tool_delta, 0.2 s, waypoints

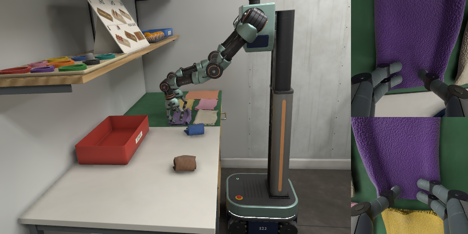R -10 603 1916, 18 98 -9, -97 19 14, 25, tips 0 -22 145, 12 21 146, -12 19 146. L -35 603 1708, 20 98 4, 97 -20 -14, 25, tips 0 22 146, 12 -20 147, -12 -19 146. Base. Camera 630, -2 32 95, 100 7 0

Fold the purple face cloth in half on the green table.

R500511499497500500501t500500500i500500500m500503500 L501490498503500500501t500500500i500499500m500498501 B500500500
